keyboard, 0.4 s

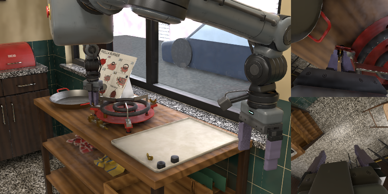R 259 367 717, 0 100 0, 30 0 -95, 94. L -280 563 1711, 0 100 0, 93 0 -37, 16. Base. Camera 1484, 0 30 95, 100 1 0

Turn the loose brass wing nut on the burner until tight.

L> d1 e9 x16
